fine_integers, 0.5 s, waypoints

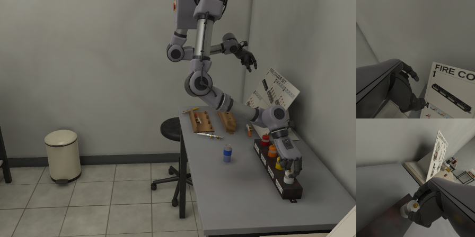R 320 -533 92, 1 0 -100, 35 -94 0, 23, tips 15 29 124, 22 68 125, 5 65 125, -12 43 55, -28 40 50. L 388 300 253, 36 -30 -88, -64 -77 0, 28, tips 15 -17 125, 23 -76 126, 5 -43 74, -11 -40 66, -27 -38 59. Base. Camera -200 -1620 826, 8 91 -42, 100 -8 1
32020,-53275,9205,-30903,-5570,-159,2270,1479,2894,12412,2235,6798,12546,500,6529,12471,-1176,4260,5547,-2774,4011,5039,38837,30046,25289,27237,-9920,6813,2797,1526,-1670,12455,2308,-7594,12602,500,-4340,7402,-1132,-4019,6592,-2710,-3783,5914,0,0,0

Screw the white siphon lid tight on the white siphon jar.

32112,-52852,9056,-29516,10689,-34,816,1920,6085,11103,2034,4896,11947,500,4997,11891,-1165,4264,5539,-2733,3938,5088,38813,30049,25281,27223,-9923,6805,2782,1519,-1680,12456,2327,-7633,12600,500,-4325,7344,-1142,-4055,6581,-2715,-3781,5922,-3,-13,-2
